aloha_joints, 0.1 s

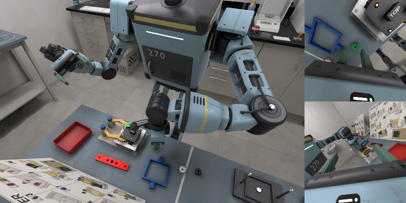R joints 30 22 30 114 -70 98 -23, 401 -288 231, 25 97 -7, 88 -26 -40, 110. L joints 90 34 -84 108 -106 91 13, 435 128 47, 0 0 -100, -87 -50 0, 34. Torso joints 468. Base. Camera 750 276 618, -63 -34 -70, -48 88 1
[1.579, 0.595, -1.466, 1.893, -1.844, 1.585, 0.233, 0.31, 0.525, 0.381, 0.517, 1.982, -1.226, 1.714, -0.400, 1.00, 0.468, 0.000, 0.000, 0.000]

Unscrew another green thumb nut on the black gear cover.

[1.625, 0.589, -1.450, 1.909, -1.794, 1.616, 0.089, 0.31, 0.525, 0.381, 0.518, 1.981, -1.226, 1.714, -0.401, 1.00, 0.468, 0.000, 0.000, 0.000]
